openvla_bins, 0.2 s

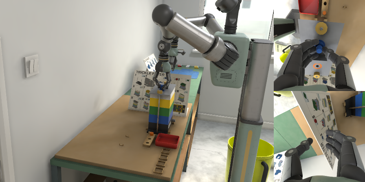R 249 -167 1982, -4 95 29, -54 23 -81, 37, tips 0 -28 145, 23 26 146, 0 26 146, -23 25 146. L 147 -31 1626, -3 96 28, -96 -11 25, 14, tips 0 16 145, 23 -10 146, 0 -16 147, -23 -9 145. Base. Camera 739, 4 -96 -29

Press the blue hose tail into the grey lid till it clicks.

128 128 128 128 128 128 74 128 128 128 128 128 128 128 128 128 128 128 128 128 128 128 128 128 128 36 128 129 128 128 126 128 128 127 128 128 126 128 128 128 128
